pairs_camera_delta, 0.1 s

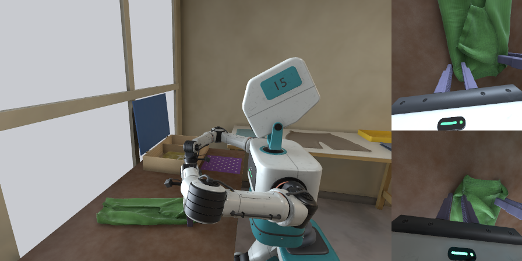R -24 338 1065, 0 100 6, 1 6 -100, 27. L -24 382 909, -1 89 47, -1 -47 89, 27. Base. Camera 631, 0 -96 -27

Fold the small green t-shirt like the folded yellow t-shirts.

R: position x=+0 y=+1 z=+0 rotation rx=+0.1 ry=+0.1 rz=+0.0 grip=-5 | L: position x=+0 y=+0 z=+1 rotation rx=-0.1 ry=+0.0 rz=+0.0 grip=-6 | base forward=+0 left=+0 turn_left=+0.0
